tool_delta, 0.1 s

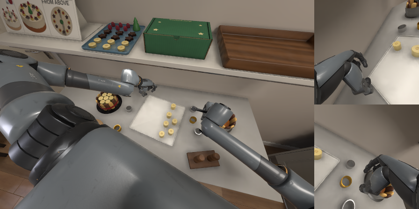R 276 544 295, 0 100 1, 51 -1 86, 23, tips 16 19 124, 26 73 125, 6 44 75, -13 40 66. L -56 553 469, 0 100 -1, -71 0 -70, 19, tips 17 -22 108, 26 -71 109, 6 -44 75, -13 -40 67. Base. Head 30 56. Camera 659, 0 83 56, 100 0 0

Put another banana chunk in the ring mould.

R554464509501499516500t500500500i500500500m500500500r500500500 L500500500500500500501t500500500i500500500m500500499r500500499 B500500500
